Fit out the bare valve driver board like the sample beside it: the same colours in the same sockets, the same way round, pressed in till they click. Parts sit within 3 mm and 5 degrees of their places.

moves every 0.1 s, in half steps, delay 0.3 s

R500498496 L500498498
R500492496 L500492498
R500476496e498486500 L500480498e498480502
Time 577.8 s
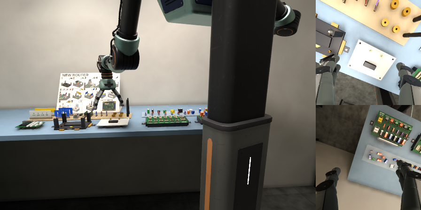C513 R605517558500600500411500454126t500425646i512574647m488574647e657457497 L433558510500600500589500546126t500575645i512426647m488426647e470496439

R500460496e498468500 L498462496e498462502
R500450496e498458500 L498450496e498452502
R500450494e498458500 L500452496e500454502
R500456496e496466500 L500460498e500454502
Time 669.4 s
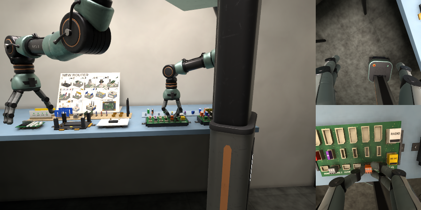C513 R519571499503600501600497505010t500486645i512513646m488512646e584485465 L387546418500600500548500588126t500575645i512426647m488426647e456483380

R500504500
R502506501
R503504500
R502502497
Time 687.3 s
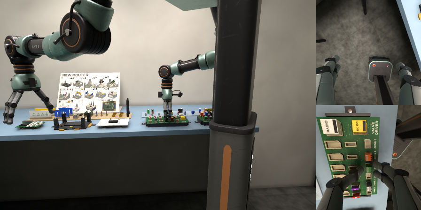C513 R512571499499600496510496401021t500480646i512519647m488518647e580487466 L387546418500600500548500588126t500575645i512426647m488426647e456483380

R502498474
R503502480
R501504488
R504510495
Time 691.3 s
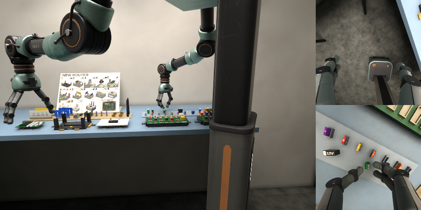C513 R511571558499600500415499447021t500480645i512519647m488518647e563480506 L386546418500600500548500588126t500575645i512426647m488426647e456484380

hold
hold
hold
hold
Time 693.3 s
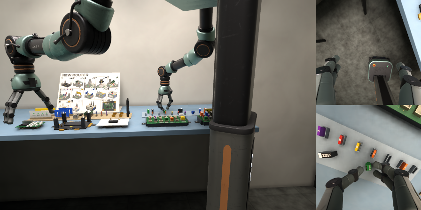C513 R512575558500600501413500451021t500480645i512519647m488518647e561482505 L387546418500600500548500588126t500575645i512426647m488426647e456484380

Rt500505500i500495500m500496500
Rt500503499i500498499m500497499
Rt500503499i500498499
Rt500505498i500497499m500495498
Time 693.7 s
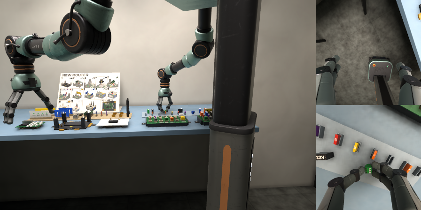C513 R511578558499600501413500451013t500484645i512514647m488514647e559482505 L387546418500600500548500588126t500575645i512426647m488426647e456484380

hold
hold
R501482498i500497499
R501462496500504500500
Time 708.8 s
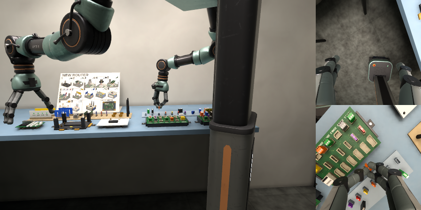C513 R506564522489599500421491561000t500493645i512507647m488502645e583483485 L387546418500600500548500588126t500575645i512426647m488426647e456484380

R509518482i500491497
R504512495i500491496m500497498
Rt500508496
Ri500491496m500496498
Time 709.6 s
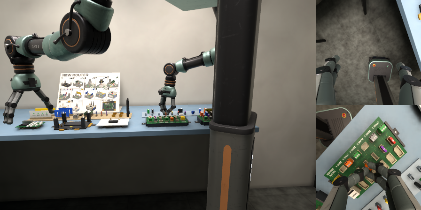C513 R513569510489599500422491562000t500493645i512506647m488502645e586483477 L387546418500600500548500588126t500575645i512426647m488426647e456483380

hold
R501500498499500502500
hold
R503502500499498502500
R501504498
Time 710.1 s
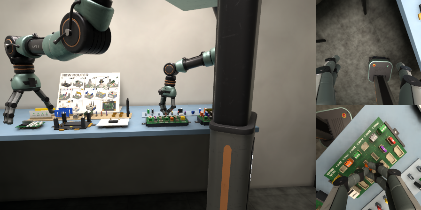C513 R512569510489599500422491562000t500493645i512506647m488502645e586483477 L387546418500600500548500588126t500575645i512426647m488426647e456483380

R501506498
R501506498
R501504498
R501502498
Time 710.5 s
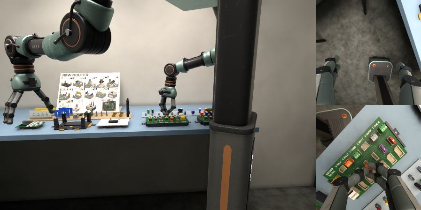C513 R512570510488599499421491561000t500493645i512506647m488502645e586483477 L387546418500600500548500588126t500575645i512426647m488426647e456483380

R501502498
R501502498t500506498i500492497m500497499
R501502498t500502499i500497499m500499500
Rt500499500i500501500m500501500
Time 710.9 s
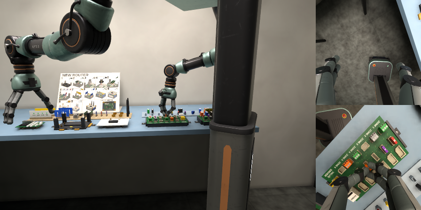C513 R513571510488599499421491561000t500493645i512506647m488502645e586483477 L387546418500600500548500588126t500575645i512426647m488426647e456483380

Rt500498500i500502500m500502500
Rt500497500i500503500m500504500
Rt500496500i500504500m500504500
Rt500496500
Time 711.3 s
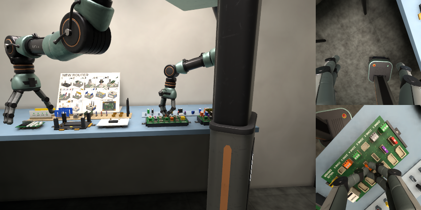C513 R512571510488599499421491561000t500492645i512508647m488503645e586483477 L387546418500600500548500588126t500575645i512426647m488426647e456483380

Rt500498500i500503500m500503500
Rt500499500m500504501
Rm500504501
Rt500499500m500504501
R501494498500508500500m500503501
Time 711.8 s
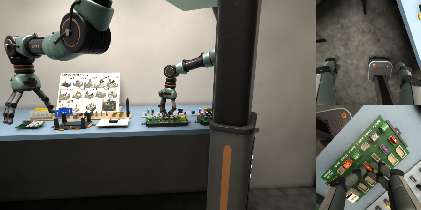C513 R513571510488599499421491561005t500488645i512512647m488508645e586483477 L387546418500600500548500588126t500575645i512426647m488426647e456483380

R501492498500516500500
R502490497501518498500i500500499
R502492497501516498500
R501494498501512498500
hold
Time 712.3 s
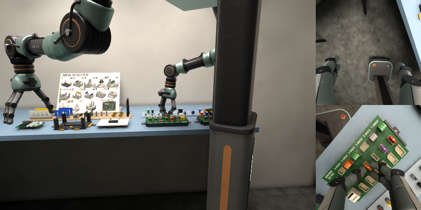C513 R513571510488599500426491566008t500487645i512512647m488511646e586483476 L387546418500600500548500588126t500575645i512426647m488426647e456483380

hold
Rt500503500i500497500m500496500
Rt500504500i500496500
Rm500495500
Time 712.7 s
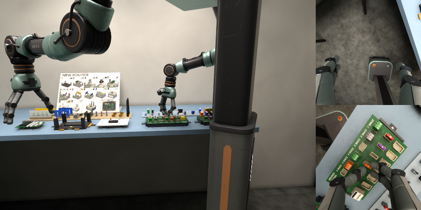C513 R513570510489599501430491571008t500487645i512512646m488511646e586483476 L387546418500600500548500588126t500575645i512426647m488426647e456483380

Rt500504500i500496500m500495500
Rt500504500i500496500m500496500
R501496498i500496500
R501494498t500502499i500498499m500498499
Rt500503498i500497498m500497498
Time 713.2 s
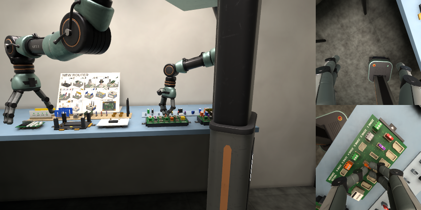C513 R513570510489599501430491571000t500492645i512508646m488506647e586483476 L387546418500600500548500588126t500575645i512426647m488426647e456483380

Rt500505498i500496498m500495498
R501502498t500506498i500496499m500495498
R503506500t500506498i500496499m500495498
R504508498i500496499m500494498
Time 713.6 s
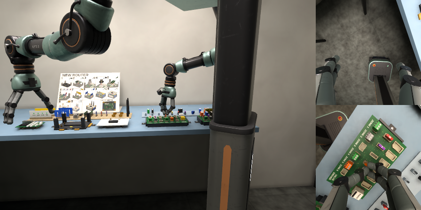C513 R513569510489599501430491571000t500494644i512505646m488504646e586483476 L387546418500600500548500588126t500575645i512426647m488426647e456483380

R507510498t500506497i500495498
R507512498t500507497m500493497
R508512499i500494498
hold
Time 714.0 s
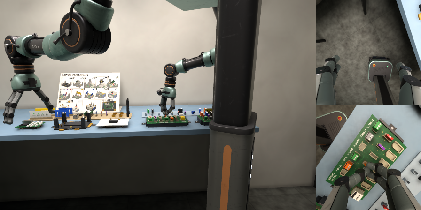C513 R512570510488599502430491571000t500496644i512504645m488503646e586483476 L387546418500600500548500588126t500575645i512426647m488426647e456483380

Rt500507496m500493497
hold
hold
R507510498
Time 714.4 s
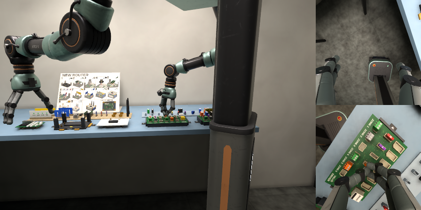C513 R513571510488599502430490571000t500496644i512504645m488503646e586483476 L387546418500600500548500588126t500575645i512426647m488426647e456483380

hold
hold
R508510499
R508514499
R508518499
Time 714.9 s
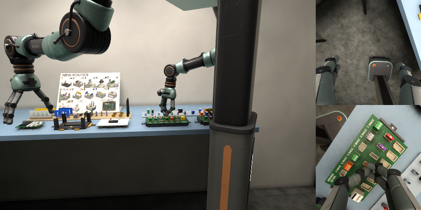C513 R513571510488599502430490571000t500496644i512504645m488502646e586483476 L387546418500600500548500588126t500575645i512426647m488426647e456483380

R508522499
R510524497
R508524499
R511522498
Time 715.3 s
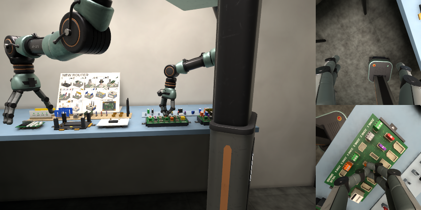C513 R513572510488599502430490571000t500496643i512504645m488502646e586484475 L387546418500600500548500588126t500575645i512426647m488426647e456483380

R511526498
R511528498498500496500
R511530498
hold
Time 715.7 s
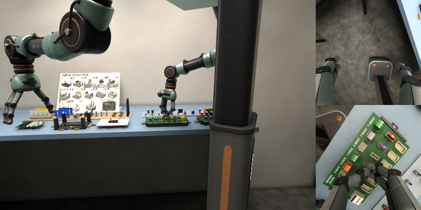C513 R513572510487599502430490571000t500496643i512504645m488502646e585484475 L387546418500600500548500588126t500575645i512426647m488426647e456483380

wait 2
R508520499
R506510499
R504500498
R502494497t500505499i500496499m500496498
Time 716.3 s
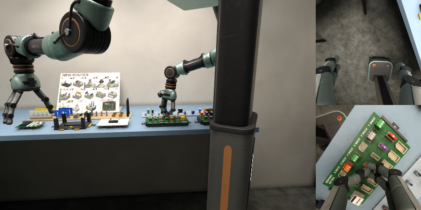C513 R513573509487599501430490571000t500497642i512505645m488502646e585484476 L387546417500600500548500588126t500575645i512426647m488426647e456483380

R502490497t500502499i500499499m500499499
R502486497t500500499i500502499m500501500
R502476497t500498499i500503499m500502500
R503468500t500494500i500507500m500507500
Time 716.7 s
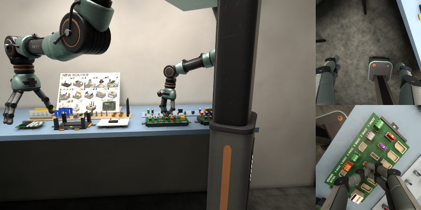C513 R513571510489599501430492571000t500496644i512504645m488503646e585484476 L386546418500600500548500588126t500575645i512426647m488426647e456484380

R508474516500498500500t500493501i500506501m500508500
R519488537500496500500t500493502i500506502m500508501
R537496571500492500500
R551498599500488500500t500497501
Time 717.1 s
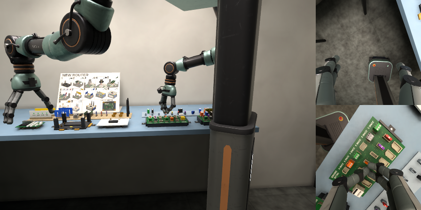C513 R513566510489599501430492571000t500491643i512509645m488508646e588482478 L387546418500600500548500588126t500575645i512426647m488426647e456484380

R558498615502484501500t500498501
R562502617500484503500
R560512613502484501500
R551524599500488500500i500501500
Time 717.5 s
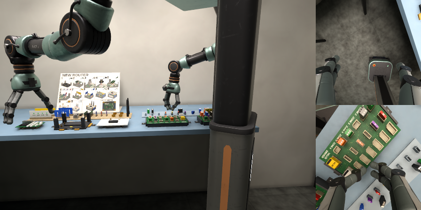C513 R522566529489599500424492565008t500487645i512512646m488512647e592472496 L387546418500600500548500588126t500575645i512426647m488426647e456483380

R533526565500492500500
R519522535
R509512512
hold
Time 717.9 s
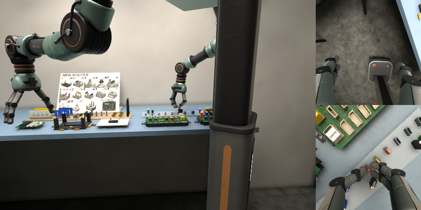C513 R533570550488599498419491558010t500486645i512513646m488513647e590468507 L387546418500600500548500588126t500575645i512426647m488426647e456484380

hold
hold
hold
hold
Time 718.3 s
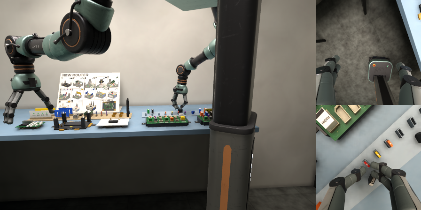C513 R534572552488599499419491558010t500486645i512513646m488513647e588469507 L387546418500600500548500588126t500575645i512426647m488426647e456484380

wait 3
R501502498
R502506497
R502510497500502500500
R504514498
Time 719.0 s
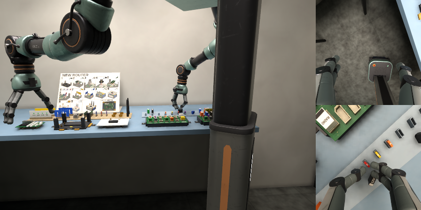C513 R534572552488599499419491558010t500486645i512513646m488513647e588469506 L387546418500600500548500588126t500575645i512426647m488426647e456484380

R502516497502502501500
R501516496t500504500i500497500m500495500
R501510498t500505500i500496500
R500504500t500505500i500496500m500494500
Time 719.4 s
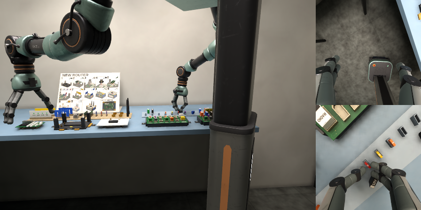C513 R534575551488599499419491558010t500486645i512513646m488513647e586471505 L387546418500600500548500588126t500575645i512426647m488426647e456484380

Rt500505500i500496500m500494500
Rt500505500i500496500
R502498497t500500499i500495500
Rt500503498i500498499m500498498
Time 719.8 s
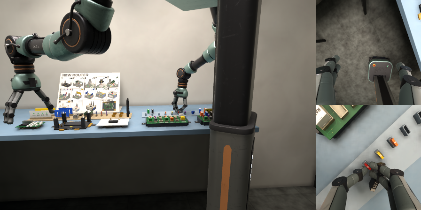C513 R534577552488599499419491558000t500491646i512509646m488507647e585473504 L387546418500600500548500588126t500575645i512426647m488426647e456484380

Rt500506496i500496497m500496497
Rt500508496i500496497m500495497
Rt500507497
R500492497
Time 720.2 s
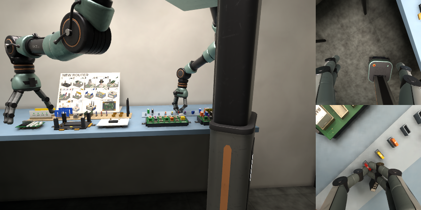C513 R534577552488599499419491558000t500492645i512508646m488504646e585473504 L387546418500600500548500588126t500575645i512426647m488426647e456484380

R500486497
R500476497t500507497i500495498
R501466496t500503499i500497499m500499500
R500450493t500502499
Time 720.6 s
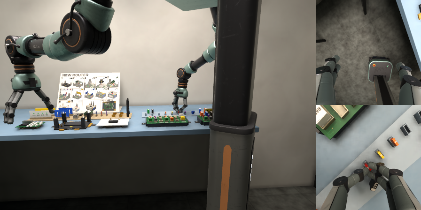C513 R534576552488599499419491559000t500493644i512508646m488503645e586472505 L387546418500600500548500588126t500575645i512426647m488426647e456484380

R498438483
R487450458500502500500
R476476429t500503499
R467492405500502500500
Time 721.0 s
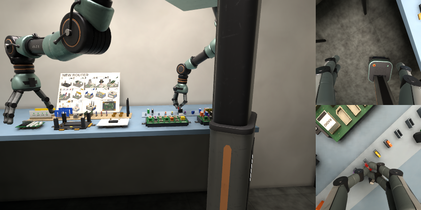C513 R534567550488599500419491558000t500493645i512508646m488503646e592464509 L387546418500600500548500588126t500575645i512426647m488426647e456484380

R462496391500504500500
R462498385500504500500
R462502388500504500500
R467510405
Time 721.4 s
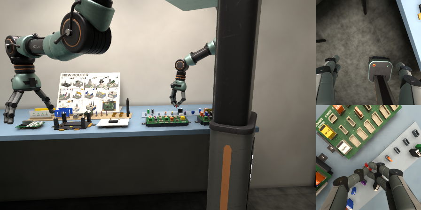C513 R527564532488599500421491560000t500493645i512508646m488503646e596466501 L387546418500600500548500588126t500575645i512426647m488426647e456484380

R474518428500502500500
R485522456
R493518480
R499510494
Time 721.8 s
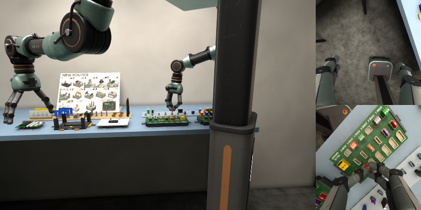C513 R521566513488599501422491562000t500493645i512508646m488503646e594476483 L387546418500600500548500588126t500575645i512426647m488426647e456483380

hold
hold
hold
hold
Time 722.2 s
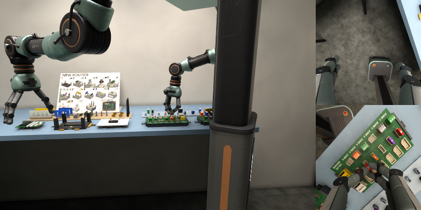C513 R520569510488599500422491562000t500493645i512508646m488503646e592479479 L387546418500600500548500588126t500575645i512426647m488426647e456483380

R501500498500496500500
R501500498500492500500
R503500500500490500500
R503502500500490500500
R501504498500490500500
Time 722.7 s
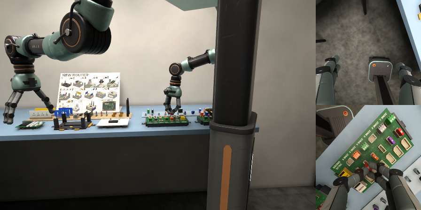C513 R520569510488599500421491561000t500493645i512508646m488503646e592479480 L387546418500600500548500588126t500575645i512426647m488426647e456483380

R501504498
R501504498502496501500
R501504498
R501504498
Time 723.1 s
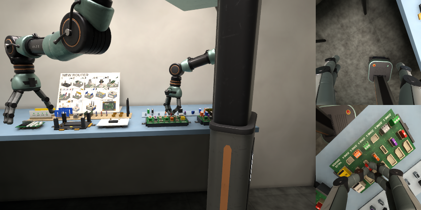C513 R520570510489599499417491555000t500493645i512508646m488503646e592479480 L387546418500600500548500588126t500575645i512426647m488426647e456483380

R501502498
R501502498
R501502498t500502499i500497499
Rt500501500i500499500m500499500
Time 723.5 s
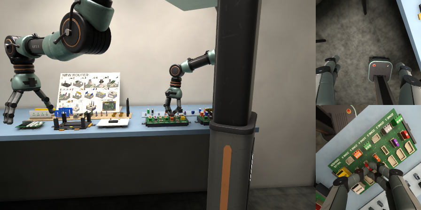C513 R520571510488599500416490554000t500493645i512508646m488503646e592479479 L387546418500600500548500588126t500575645i512426647m488426647e456483380

Rt500499500i500501500m500501500
Rt500497500i500502500m500502500
Rt500496500i500504500m500504500
Rt500496500m500504500
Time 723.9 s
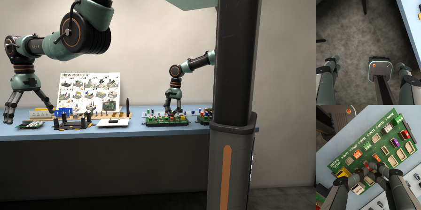C513 R520571510488599500416490554000t500493645i512508646m488503646e592479479 L387546418500600500548500588126t500575645i512426647m488426647e456483380

Rm500506500
Ri500500501m500505500
R501498498500502500500t500499500
R501494498498512499500m500503500
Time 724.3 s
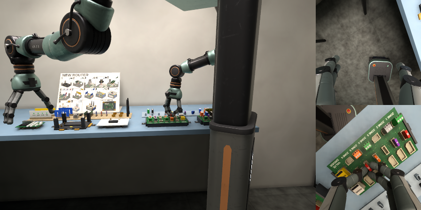C513 R520571510488599500416490554003t500489645i512512646m488507646e592479479 L387546418500600500548500588126t500575645i512426647m488426647e456483380

R501492498498524499500t500499501m500502501
R501490498498530499500
R501492496500528500500i500501500
R501494496500518500500
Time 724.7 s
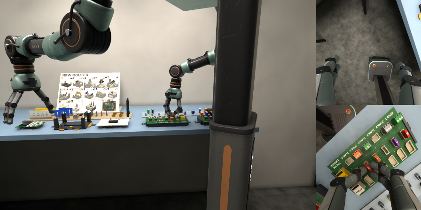C513 R520571510489599500420491559007t500488645i512512647m488511646e592479479 L387546418500600500548500588126t500575645i512426647m488426647e456483380

hold
hold
Rt500505500i500494500m500495500
Rt500506500
